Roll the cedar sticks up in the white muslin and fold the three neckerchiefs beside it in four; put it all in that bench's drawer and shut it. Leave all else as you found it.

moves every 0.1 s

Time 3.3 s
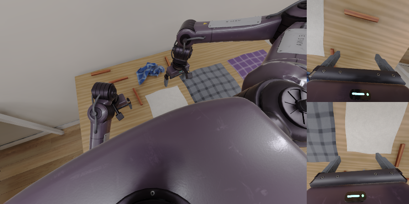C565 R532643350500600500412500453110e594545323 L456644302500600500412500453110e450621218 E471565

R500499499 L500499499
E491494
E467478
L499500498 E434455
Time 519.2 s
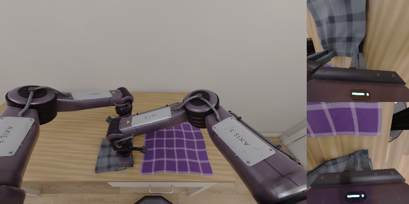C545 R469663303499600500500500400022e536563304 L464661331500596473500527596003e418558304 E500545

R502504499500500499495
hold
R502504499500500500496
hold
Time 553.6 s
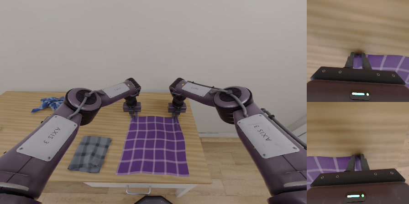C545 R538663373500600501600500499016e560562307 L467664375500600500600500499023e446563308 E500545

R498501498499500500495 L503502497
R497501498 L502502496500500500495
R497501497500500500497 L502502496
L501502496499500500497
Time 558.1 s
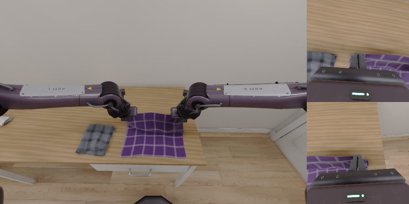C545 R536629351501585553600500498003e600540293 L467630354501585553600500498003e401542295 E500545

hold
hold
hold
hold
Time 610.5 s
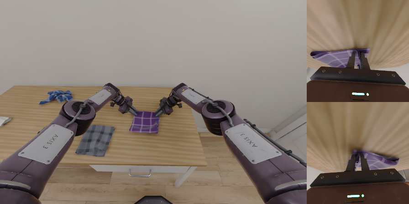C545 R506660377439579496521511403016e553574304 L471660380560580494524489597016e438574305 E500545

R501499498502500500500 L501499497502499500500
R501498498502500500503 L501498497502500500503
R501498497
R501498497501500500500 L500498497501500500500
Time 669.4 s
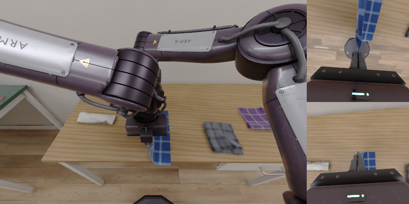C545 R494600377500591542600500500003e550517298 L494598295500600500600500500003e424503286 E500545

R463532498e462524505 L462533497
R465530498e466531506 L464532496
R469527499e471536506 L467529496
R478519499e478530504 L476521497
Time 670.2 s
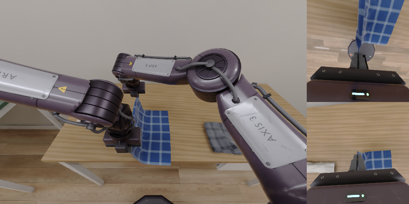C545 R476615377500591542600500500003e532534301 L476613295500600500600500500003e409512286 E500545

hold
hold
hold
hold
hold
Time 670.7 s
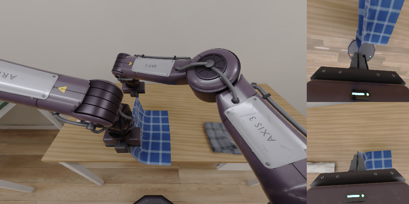C545 R476615377500591542600500500003e532534301 L476613295500600500600500500003e409512286 E500545

R507501499 L505503497
R512505499 L511507498e513500509
R520512500 L519513498
R528517500 L526519498
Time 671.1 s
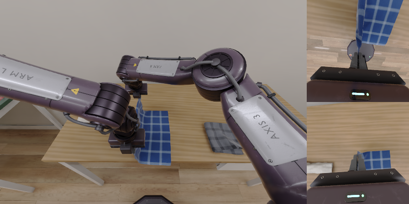C545 R479617377500591542600500500003e537534303 L480615295500600500600500500003e415513290 E500545

R532521500 L531522498
R533522499 L532523498
R531521499 L531523498
R530519499 L529523497
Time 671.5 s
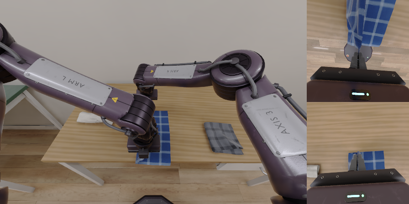C545 R494628377500591542600500500003e548536305 L494626295500600500600500500003e430519299 E500545

R528519499 L527522497e534514511
R526519499 L526522497
R525518499e519514503 L525521498
R525518500e521516502 L524521498
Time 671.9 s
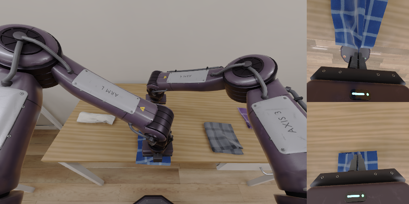C545 R506637377500591542600500500003e558540306 L505636295500600500600500500003e444525303 E500545

R525518500 L523521498
R522516499 L521520498
R516511499 L516515497
R511507499 L511510497
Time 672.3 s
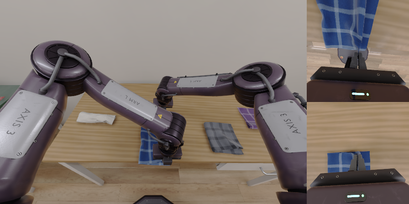C545 R514643377500591542600500500003e565543306 L513643295500600500600500500003e454531304 E500545

R505504499e502507501
Re500507501 L500501498
R499499500
hold
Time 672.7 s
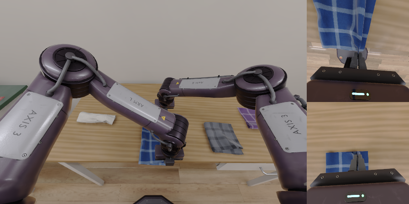C545 R517645377500591542600500500003e567545306 L516645295500600500600500500003e456533304 E500545

hold
R498504500 L498506498
R496509500 L496512498
R490511499 L490513498
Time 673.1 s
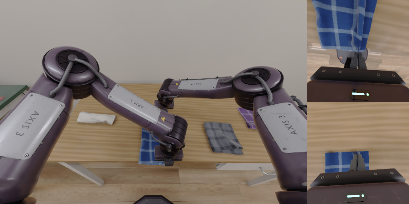C545 R516647377500591542600500500003e566547307 L515648295500600500600500500003e456534305 E500545

R484510499 L484511498
R484509499 L484511498
R488508499 L487510498
R494504499 L493506498
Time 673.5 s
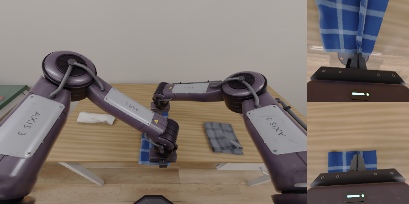C545 R510652377500591542600500500003e561550307 L510653295500600500600500500003e453537306 E500545

hold
hold
hold
R505500500 L505501499
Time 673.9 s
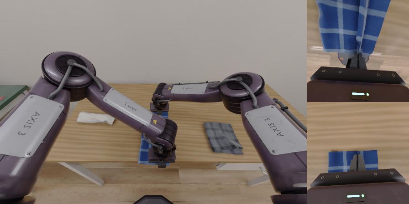C545 R510652377500591542600500500003e560551307 L509653295500600500600500500003e452537306 E500545

R511500500 L511501499
R515500500 L517501499
R517500499 L520501499e519503497
R516500499e514506499 L518501499
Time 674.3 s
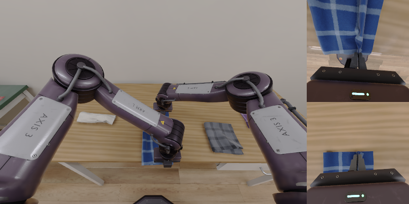C545 R515653377500591542600500500003e565550307 L515653295500600500600500500003e458538305 E500545

R512500499e512509500 L514500499
R507500500 L508500498
hold
hold
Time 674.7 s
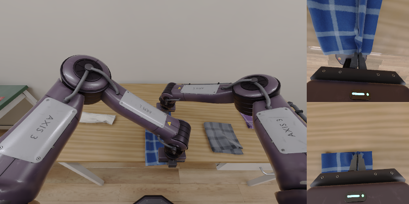C545 R519653377500591542600500500003e569552306 L519653295500600500600500500003e461538305 E500545

hold
hold
R501496500 L501497499
R503492500 L503492500
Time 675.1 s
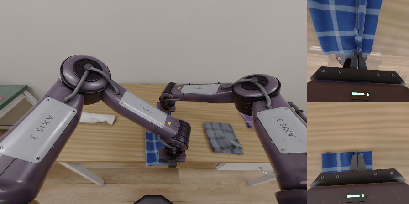C545 R519652377500591542600500500003e569551306 L520653295500600500600500500003e461538305 E500545

R506488499 L507487501
R507487498 L510486501
R507490498 L510489500
R505495498 L508494500
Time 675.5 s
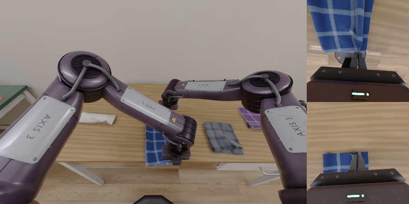C545 R522647377500591542600500500003e573548305 L524648296500600500600500500003e463536304 E500545

L504497500
R500499499
hold
hold
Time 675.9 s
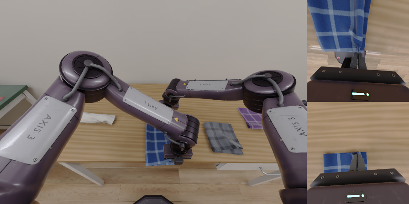C545 R523647377500591542600500500003e573548305 L525647296500600499600500500003e464536303 E500545

hold
R499500499500500500528 L500499499501500500527
hold
R499499498 L499500499500500500500
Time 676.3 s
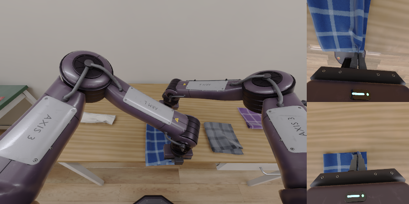C545 R523647377500591542600500500003e573548305 L525647296500600500600500500003e464535303 E500545

hold
hold
L499499499
hold
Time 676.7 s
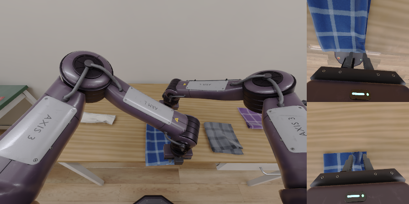C545 R523647377500591542600500500031e573548305 L525647296500600500600500500030e464536303 E500545

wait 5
L499499499
R498494499 L498494500
R496487499 L496488500
R487480499 L487481502
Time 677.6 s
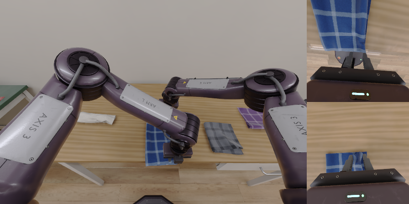C545 R522645377500591542600500500031e573547305 L524645296500600500600500500030e462534303 E500545

R476477498 L477477503
R463482498 L465482505
R455489498 L456490505
R453493498 L456493505e461489498
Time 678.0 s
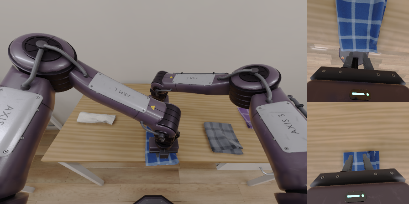C545 R505637377500591542600500500031e563545307 L508637299500600500600500500030e448528304 E500545

R458494498 L461494505e466489496
R471495498 L472496503
R483496498 L483497501
R492498499 L493499499
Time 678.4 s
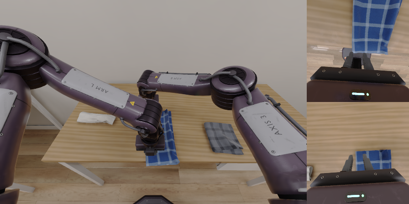C545 R494636377500591542600500500031e551546307 L497636301500600500600500500030e436524302 E500545

L499499499
hold
hold
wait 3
R501498499 L501500500
